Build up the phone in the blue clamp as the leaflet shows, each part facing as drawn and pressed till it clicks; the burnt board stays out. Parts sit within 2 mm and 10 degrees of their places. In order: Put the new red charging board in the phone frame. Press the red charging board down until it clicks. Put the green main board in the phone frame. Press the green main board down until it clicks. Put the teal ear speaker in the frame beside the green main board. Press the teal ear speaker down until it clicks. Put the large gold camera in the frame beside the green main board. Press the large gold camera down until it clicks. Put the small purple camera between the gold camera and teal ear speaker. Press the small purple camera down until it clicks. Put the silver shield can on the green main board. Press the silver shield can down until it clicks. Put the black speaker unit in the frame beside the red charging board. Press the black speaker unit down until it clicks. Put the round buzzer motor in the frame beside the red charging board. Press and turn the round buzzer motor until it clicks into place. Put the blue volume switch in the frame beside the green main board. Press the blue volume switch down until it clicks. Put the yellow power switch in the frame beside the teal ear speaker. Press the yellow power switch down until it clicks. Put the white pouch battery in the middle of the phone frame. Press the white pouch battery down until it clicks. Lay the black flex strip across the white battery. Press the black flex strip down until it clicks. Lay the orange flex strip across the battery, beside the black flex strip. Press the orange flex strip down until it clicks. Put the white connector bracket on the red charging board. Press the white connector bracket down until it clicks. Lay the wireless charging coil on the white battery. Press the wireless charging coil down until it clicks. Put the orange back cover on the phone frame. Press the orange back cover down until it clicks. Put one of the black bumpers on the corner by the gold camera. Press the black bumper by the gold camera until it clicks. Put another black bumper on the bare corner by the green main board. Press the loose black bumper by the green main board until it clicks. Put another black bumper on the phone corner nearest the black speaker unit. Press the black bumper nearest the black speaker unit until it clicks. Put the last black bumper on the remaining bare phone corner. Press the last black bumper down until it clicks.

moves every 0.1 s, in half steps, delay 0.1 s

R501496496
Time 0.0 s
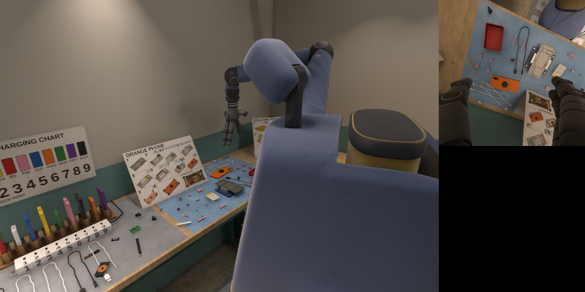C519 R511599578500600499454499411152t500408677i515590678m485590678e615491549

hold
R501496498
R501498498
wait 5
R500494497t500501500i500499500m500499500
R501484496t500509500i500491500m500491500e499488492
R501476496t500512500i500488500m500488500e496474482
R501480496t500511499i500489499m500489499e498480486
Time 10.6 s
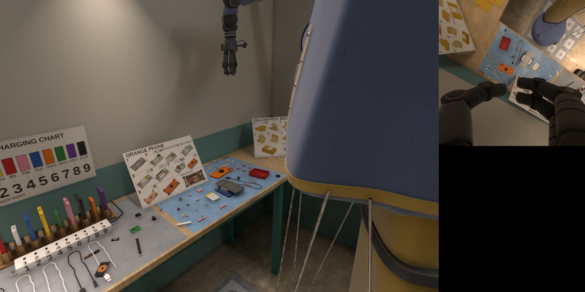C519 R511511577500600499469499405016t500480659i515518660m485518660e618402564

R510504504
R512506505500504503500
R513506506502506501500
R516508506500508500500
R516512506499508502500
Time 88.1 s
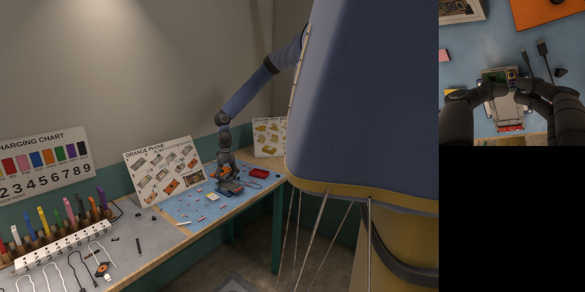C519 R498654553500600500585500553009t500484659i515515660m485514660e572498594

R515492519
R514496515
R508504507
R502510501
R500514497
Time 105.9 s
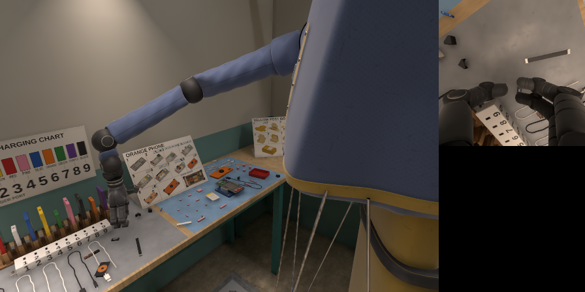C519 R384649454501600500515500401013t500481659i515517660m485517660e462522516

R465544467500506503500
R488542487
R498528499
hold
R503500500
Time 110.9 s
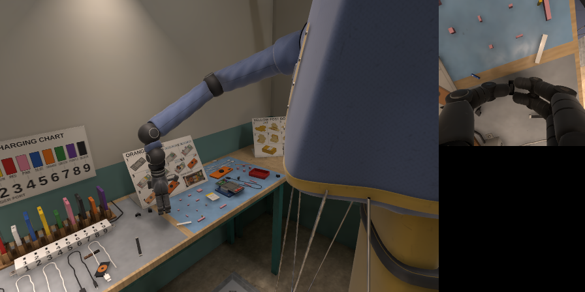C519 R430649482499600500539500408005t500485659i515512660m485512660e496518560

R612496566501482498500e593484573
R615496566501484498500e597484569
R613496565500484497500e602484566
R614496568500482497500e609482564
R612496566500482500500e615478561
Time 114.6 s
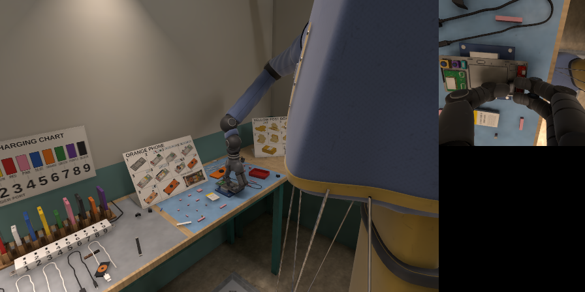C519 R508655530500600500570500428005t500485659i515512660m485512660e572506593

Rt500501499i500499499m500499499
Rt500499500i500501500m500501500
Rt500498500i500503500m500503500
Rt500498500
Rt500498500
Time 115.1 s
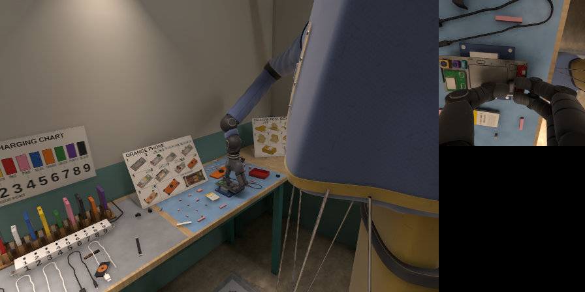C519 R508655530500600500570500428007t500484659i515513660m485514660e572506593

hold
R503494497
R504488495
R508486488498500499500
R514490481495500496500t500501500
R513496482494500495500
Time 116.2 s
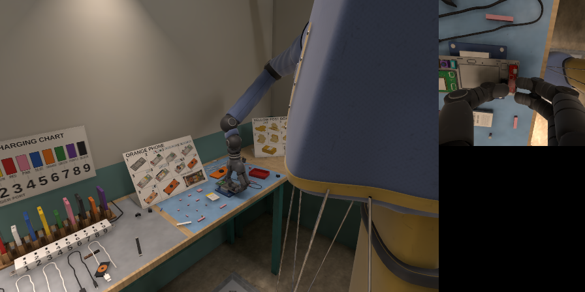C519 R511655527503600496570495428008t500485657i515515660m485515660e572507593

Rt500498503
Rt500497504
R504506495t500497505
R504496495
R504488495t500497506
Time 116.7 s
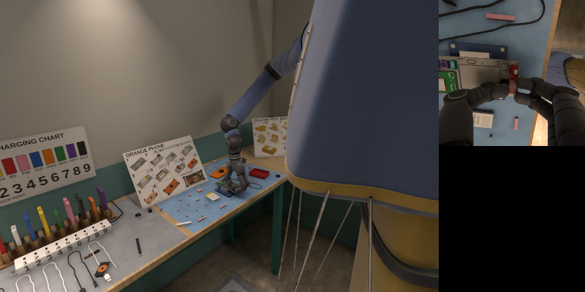C519 R511655527503600496570495428008t500484657i515515660m485515660e572507593

R503480497t500497505e506488502
Rt500497503e503488503
R501490496t500500499
Rt500502497
hold
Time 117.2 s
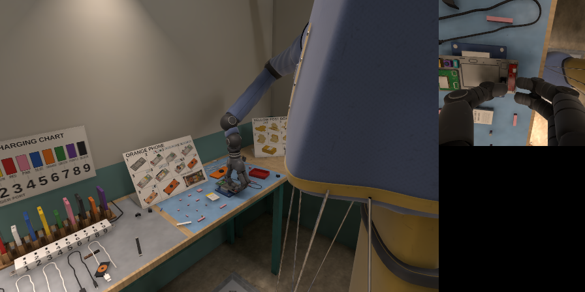C519 R511653527504600496570495428011t500482660i515515660m485515660e572505593

R498496499t500500498i500501499m500501500
R492488493i500501499
R481482488500502500500t500499500i500501500
R460482476500512500500
R440486466503522500500
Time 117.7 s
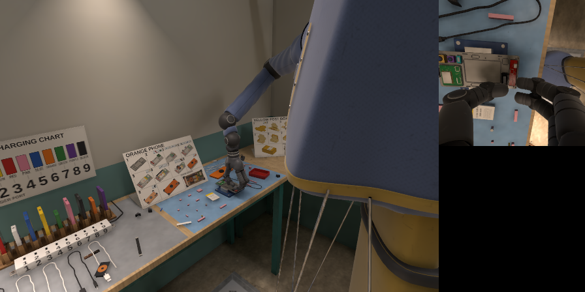C519 R507650524503600496567495426011t500482659i515516660m485516660e568505593

R422490458503534500500
R413492453503546500500
R412492452504556501500e408516478
R410492451504562501500
R409494449504560501500
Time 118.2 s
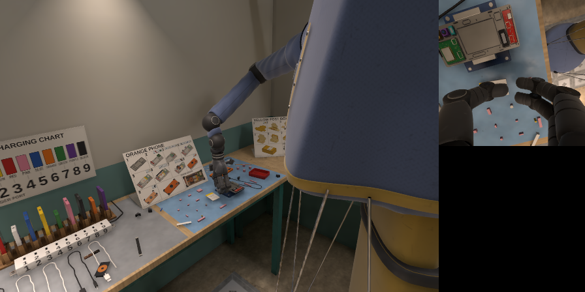C519 R485649513502600497531497405011t500482659i515516660m485516660e545510588

R412502452504554501500
R431518461504542501500
R451534473503530503500
R479536487503516503500
R494528495
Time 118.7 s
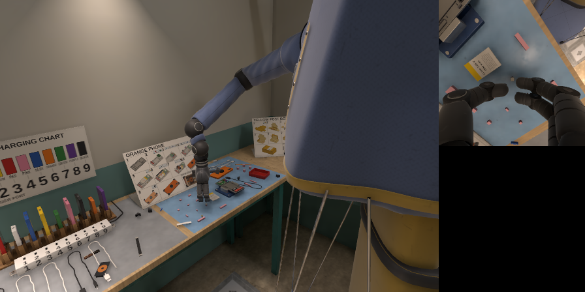C519 R469655505501600500497500400011t500482659i515516660m485516660e529518580

R503514497
hold
hold
hold
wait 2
R501500498
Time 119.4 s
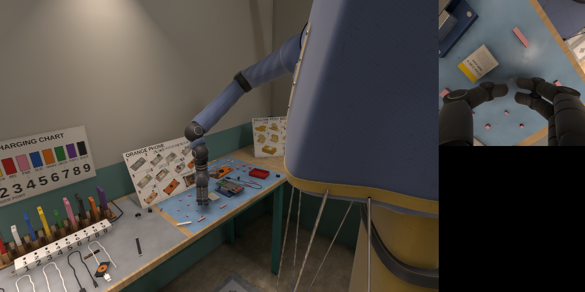C519 R469657505500600500497500400011t500482659i515516660m485516660e528519579

R501504498
R502508501
R502510501e502500501
R501510498
R501508496
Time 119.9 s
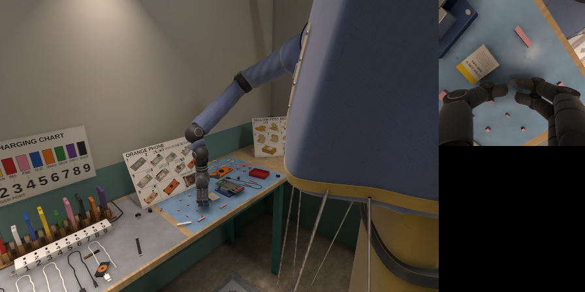C519 R469660506500600500497500400011t500482659i515516660m485516660e528520579

R501508496
R501508498
R501508498
R501508498
hold
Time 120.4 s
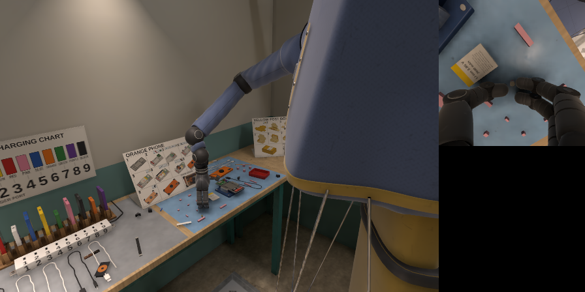C519 R469662506500600500497500400011t500482659i515516660m485516660e528521579

hold
hold
Rt500505500i500495500m500495500
hold
Rt500505500i500495500m500495500
Rt500504500i500495500m500495500
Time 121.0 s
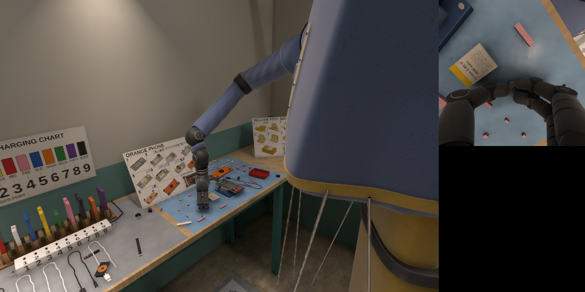C519 R469663506500600500497500400003t500487659i515512660m485512660e528521579

Rt500504500i500500499m500495500
Rt500499499i500499499m500500499
Rt500500498i500498498m500501499
Rt500499499
Rt500501499i500496499m500499500
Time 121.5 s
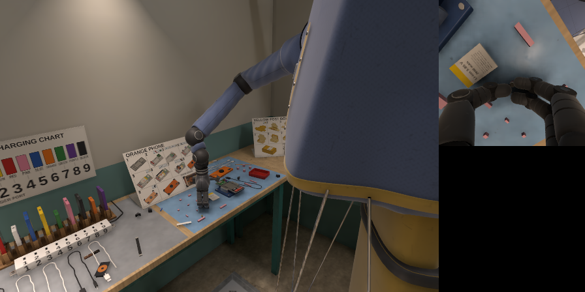C519 R469663506500600500497500400001t500488658i515512660m485509659e528521579

Rt500501500m500499500
Ri500497499
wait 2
R501482498
R503464500500502500500
R513446506500514500500
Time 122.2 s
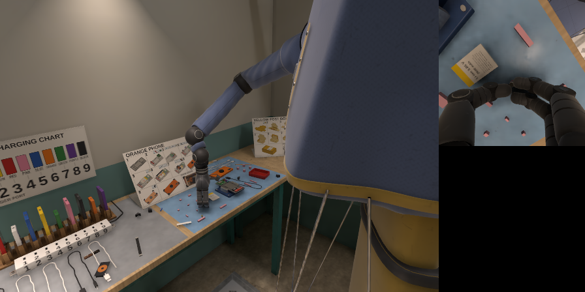C519 R469659506500600500497500400000t500488658i515511660m485509659e529520579

R529440515500528500500
R555450535500544500500e570468535
R576468550500558500500e595474538
R589484559498570499500i500498499e610476538
R590490561498578499500t500502499
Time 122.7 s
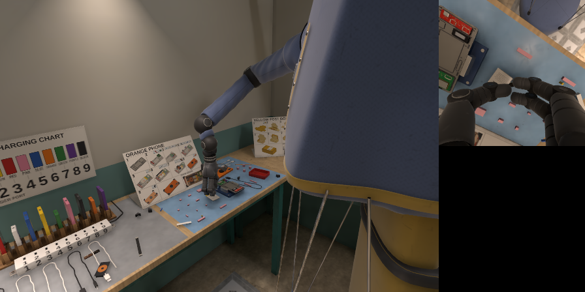C519 R484649516500600500455500411000t500488658i515511660m485509659e548513588

R586492560500580500500i500497499
R588492561500580500500m500499500
R589494559500572500500
R586494560500566500500
R576502550500552500500t500503499
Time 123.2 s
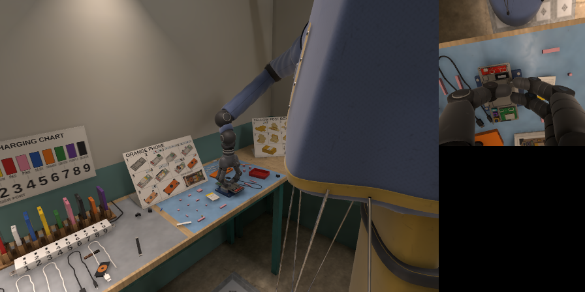C519 R506648532500600500409500459000t500488658i515510660m485508659e578507593

R561512540500538500500
R537522522500520497500e530490502
R516522509t500502499
R501514498500500500500
Rt500501499
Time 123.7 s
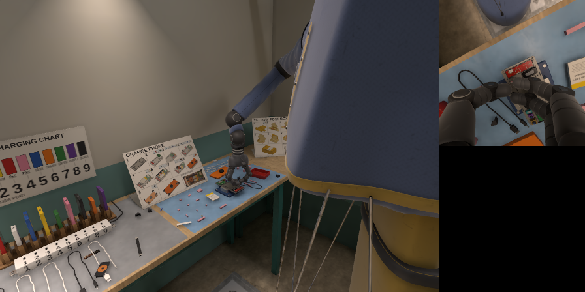C519 R515653538501600499403500476000t500488659i515510660m485508659e586505593

hold
hold
R501498498
hold
hold
hold
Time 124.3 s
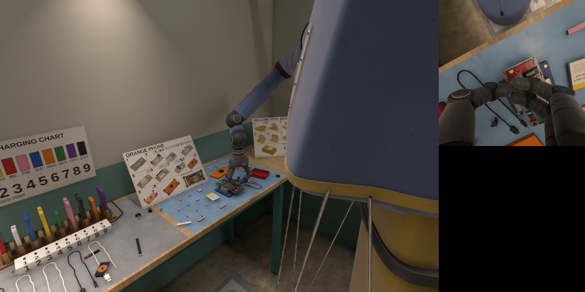C519 R515653538500600499403500475000t500488659i515510660m485508659e586505593

hold
R500502497
R500508497
R500508497
hold
hold
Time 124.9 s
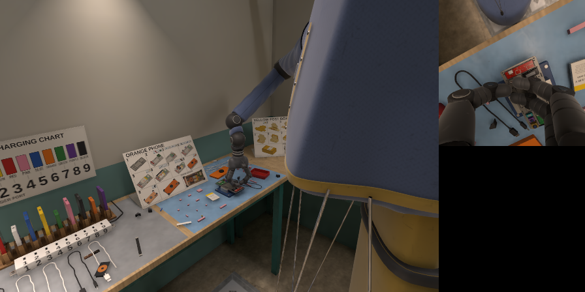C519 R514655538500600499403500475000t500488659i515510660m485508659e585506593

hold
R503498497
R503500497
R503502497
R501502496
hold
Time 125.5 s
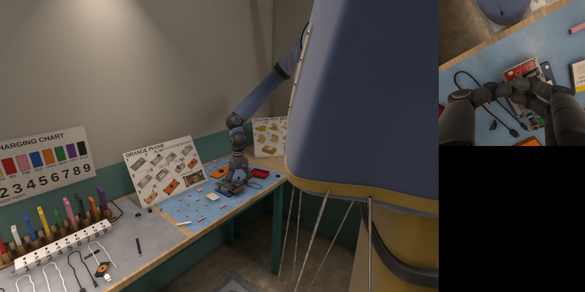C519 R515656538500600499403500475000t500488658i515510660m485508659e585506593

hold
R501498498
hold
Ri500499500
Rt500501500
Rt500499500i500501500m500501500
Rt500497500i500502500m500503500
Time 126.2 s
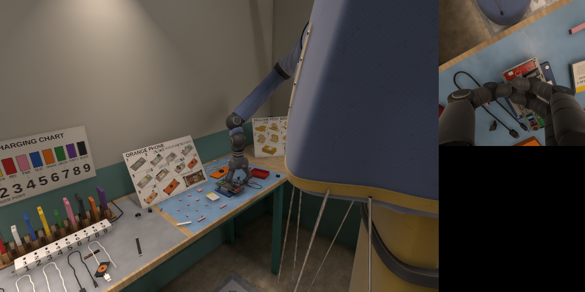C519 R515656538500600499403500475000t500488659i515510660m485508659e585506593

Rt500496500i500504500m500504500
Ri500503500
Rt500499500i500503500
hold
hold
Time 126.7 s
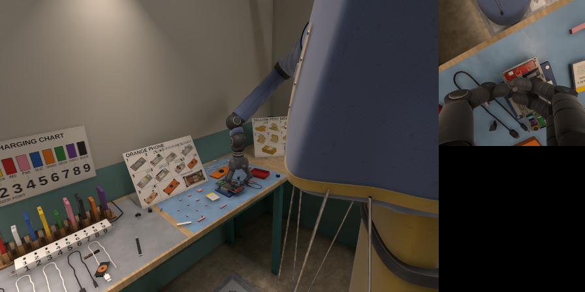C519 R515656538500600499403500475006t500485658i515514659m485512659e585506593

Ri500502501
hold
R500496497
R500494497500502500500
R500488497500510500500
R500484497500520500500m500501500
R495488496502534501500i500499500m500502501
R488494495502544501500
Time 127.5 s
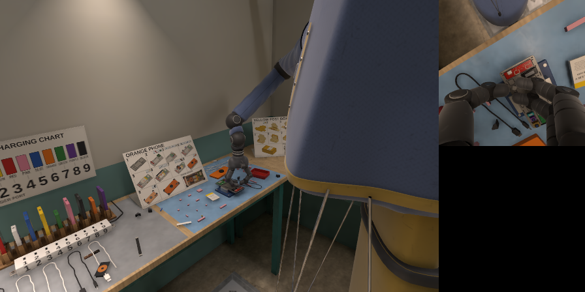C519 R514654538500600499401500485007t500485658i515515660m485512659e586506593

R486498495500548500500m500502501
R487500497500546500500
R495502496500538500500
R500504497500528500500e493500499
R501508496
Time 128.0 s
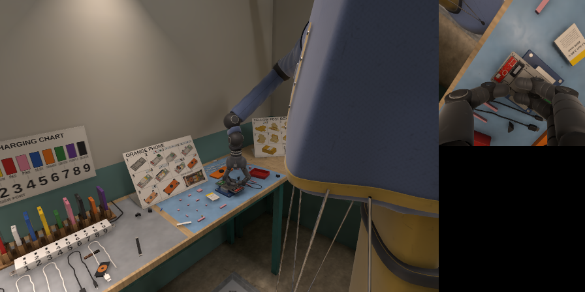C519 R511654538500600500403500524007t500485658i515514660m485514660e584507593

R500512497500504500500
R500516497t500499501
R500516497
R498514499t500497504
Rt500497505
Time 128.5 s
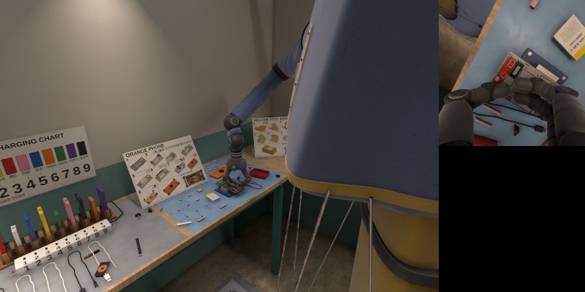C519 R512656538500600500404500528005t500486655i515514660m485514659e583508593

R498506499t500497506
R498498499t500497507i500501501
R498488499t500496507
R500482497t500496506
R501486496t500496505
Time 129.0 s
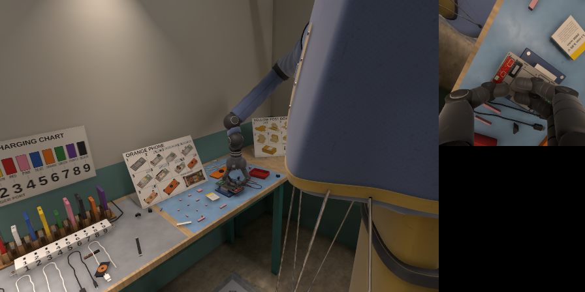C519 R511654538500600500404500528009t500483661i515514660m485514660e583507593

Rt500499501
Rt500502497
hold
R501496498t500502497
R506492500
R510488498
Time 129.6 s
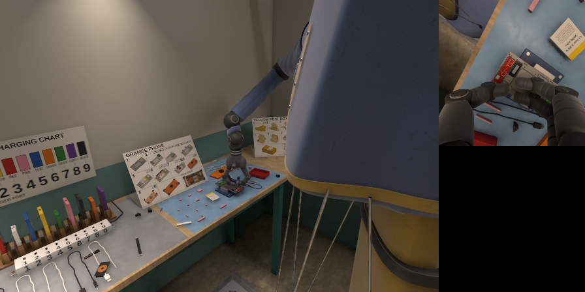C519 R512653538500600499404500527007t500484659i515514660m485514660e584506593

R513486498
R513488498
R507490498
hold
hold
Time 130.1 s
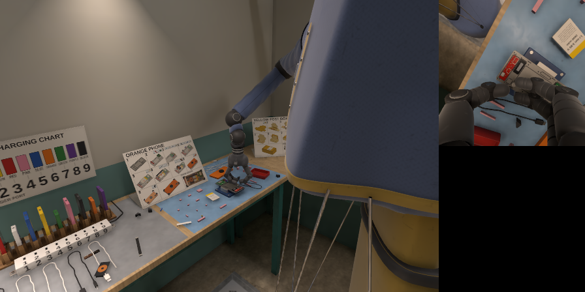C519 R514651538500600500404500527007t500485659i515514660m485514660e587505593

hold
R503498497
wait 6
Rt500498500i500502500m500502500
R500498497
Rt500498500
hold
R500496497502494501500
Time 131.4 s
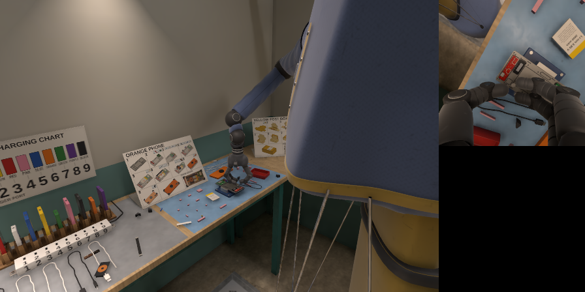C519 R514651538500600499404500527011t500482659i515516660m485516660e587505593

R498498499502480501500
R498498499500464500500
R497498500501448498500
R497498500501436498500
R497498500500426500500e494494500
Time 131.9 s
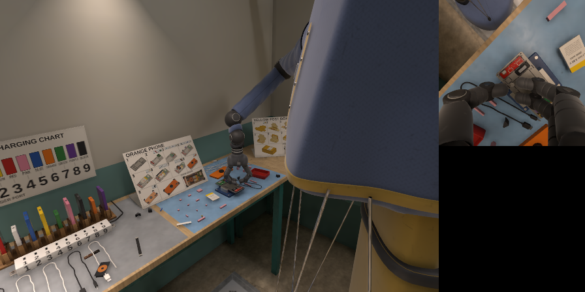C519 R513651538500600500400500491012t500482659i515516660m485516660e586506593

R498498499500422500500
R497498500500422500500
R498500499500422500500
R497498500500420500500
R498498499500424500500e493496499
